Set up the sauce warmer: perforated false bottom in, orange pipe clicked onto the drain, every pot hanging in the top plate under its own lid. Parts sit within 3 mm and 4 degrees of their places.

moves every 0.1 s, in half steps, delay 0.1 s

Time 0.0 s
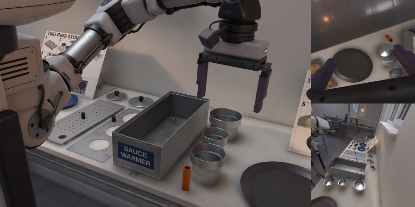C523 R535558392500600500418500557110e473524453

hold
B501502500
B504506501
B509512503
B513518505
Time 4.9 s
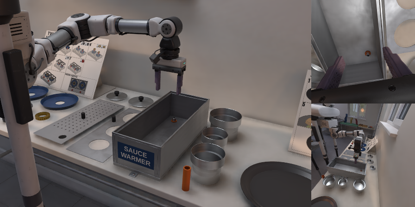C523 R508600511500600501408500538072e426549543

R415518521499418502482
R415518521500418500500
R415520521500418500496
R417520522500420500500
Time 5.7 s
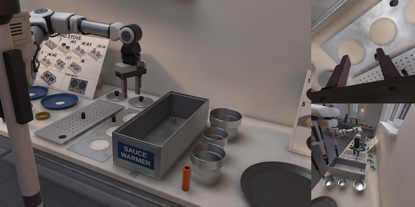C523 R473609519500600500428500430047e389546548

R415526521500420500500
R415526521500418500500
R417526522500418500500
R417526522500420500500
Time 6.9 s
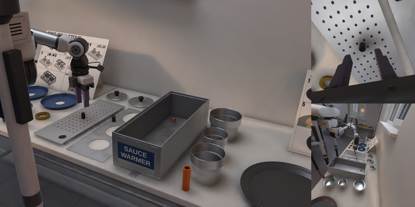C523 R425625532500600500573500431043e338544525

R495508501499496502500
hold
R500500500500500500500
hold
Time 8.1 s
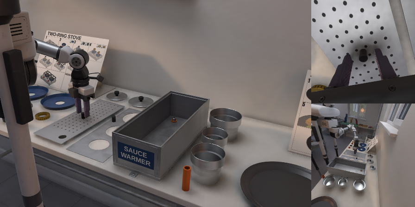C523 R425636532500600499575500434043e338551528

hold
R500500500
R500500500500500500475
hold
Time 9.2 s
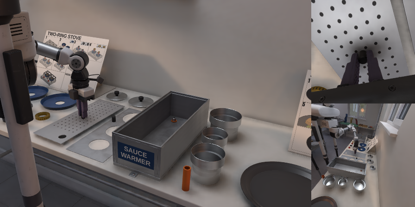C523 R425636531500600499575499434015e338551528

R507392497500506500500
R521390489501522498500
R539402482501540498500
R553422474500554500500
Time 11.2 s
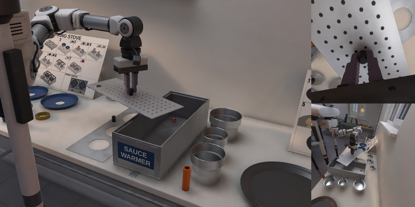C523 R478600505499600500411499454015e398544547

R564496468498566499500
R564498468500566500500
R564498468500564500500
R565496467500564500500
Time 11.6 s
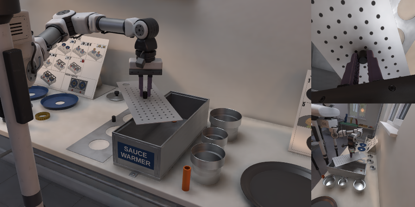C523 R491600498499600499400499500015e414547546

R562496467500566500500
R559498468501564498500
R555500470499558497500
R541512478498544499500
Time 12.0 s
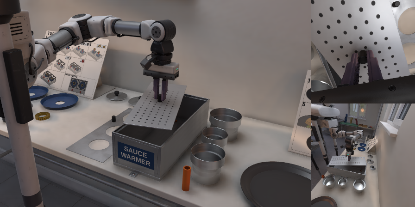C523 R504600492499600500411499546015e429549542

R524524487500526500500
R510520495
R503504499501502498500
R500496500
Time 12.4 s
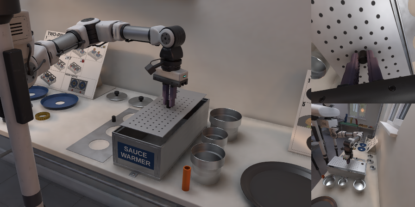C523 R510604488500600500423500564015e436552540

hold
hold
hold
R492504505499502502500
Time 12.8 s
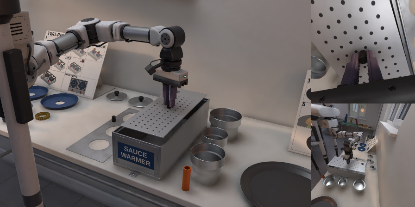C523 R510604488500600500423500564015e435552540

R489512507498504499500
R491520506498504499500
R496522502
R500526500
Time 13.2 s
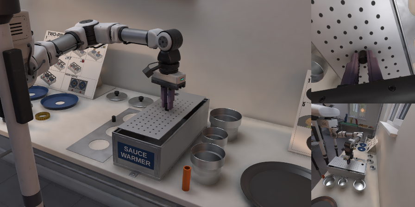C523 R509607490500600499425501566015e434554541

R500532500
R498544499
R498556499
R498566499
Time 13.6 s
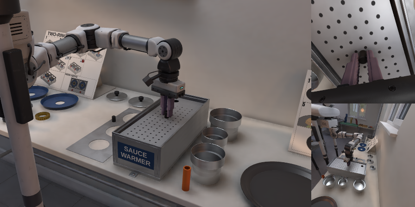C523 R509616489500600499425501566015e434557541

R500568500
R500560500
R500548500
R500532500e501524498
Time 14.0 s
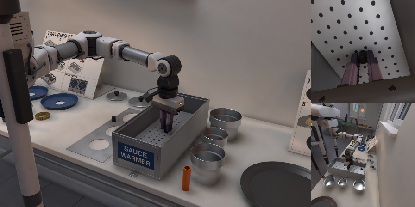C523 R509629489500600499425501566015e434564541

R500520500
R498512499
R498508499
R500502500
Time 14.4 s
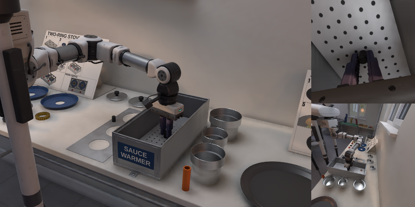C523 R509634489500600499425501566015e434568541

hold
R500498500
hold
R498500499500500500515
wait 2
R500500500
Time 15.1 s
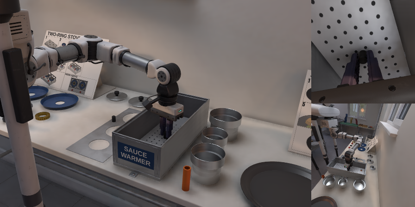C523 R509635489500600500425500566015e434568541

hold
hold
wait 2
R500474500
R500444500
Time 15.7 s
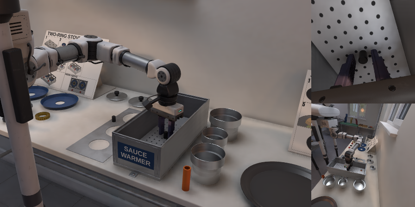C523 R509635489500600500425501566030e434568541

R500412500
R500396496
R506396475500498500500
R510412448499494502504
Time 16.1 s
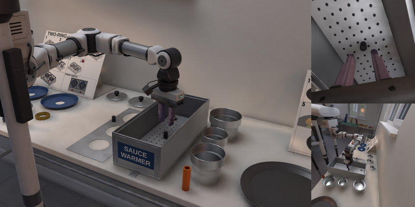C523 R509619489501600500425501566030e434560541

R517446417499492502500
R522478394500490500507
R524498383500488500500
R524500383500488500503
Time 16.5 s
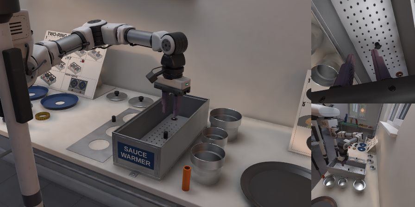C523 R512606474500600499421501562037e444553535

R524500386500488500500
R523500385500490500503
R524500383500490500500
R523504385500488500500
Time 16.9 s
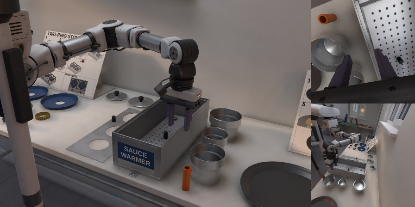C523 R517606450500600500417500555043e460551521

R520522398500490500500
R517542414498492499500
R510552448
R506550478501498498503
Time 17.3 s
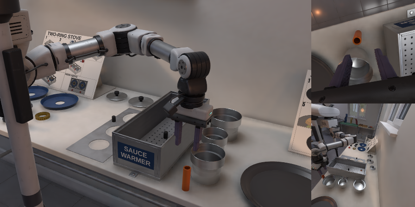C523 R521611429499600500413499549043e472552505

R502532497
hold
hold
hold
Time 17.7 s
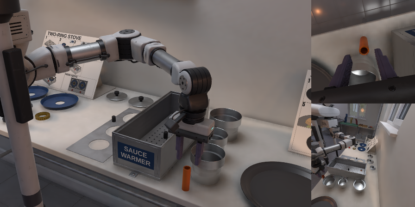C523 R522618426500600500412500548043e474555503

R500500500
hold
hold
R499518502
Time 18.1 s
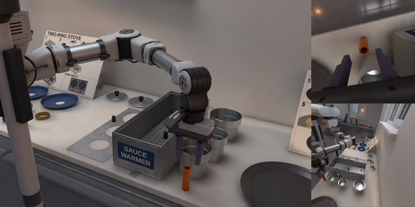C523 R522618426500600500412500548046e474555503

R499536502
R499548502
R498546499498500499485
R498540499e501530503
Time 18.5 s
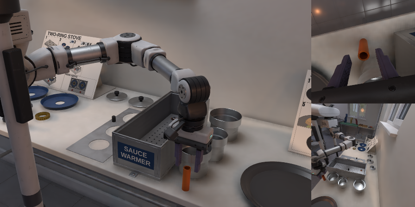C523 R521625426500600500412500548046e474558503

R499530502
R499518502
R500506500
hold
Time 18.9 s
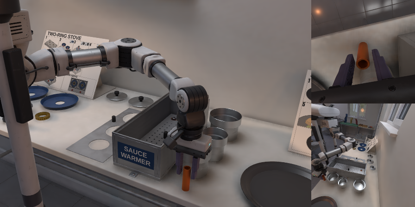C523 R521630426500600500412501548031e474563504

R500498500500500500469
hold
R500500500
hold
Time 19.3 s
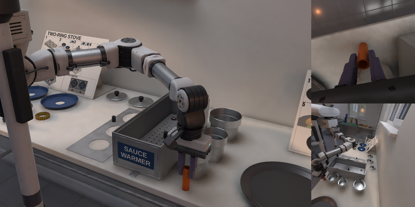C523 R521630426500600500412501548020e474563504

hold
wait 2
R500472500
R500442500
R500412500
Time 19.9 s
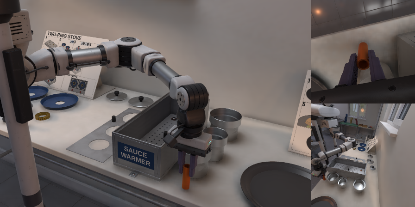C523 R521627426500600500412501548020e474562504

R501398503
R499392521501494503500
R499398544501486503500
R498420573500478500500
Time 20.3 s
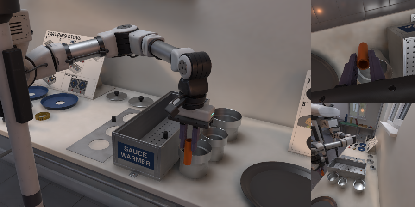C523 R521606429500600500411500546020e473552505

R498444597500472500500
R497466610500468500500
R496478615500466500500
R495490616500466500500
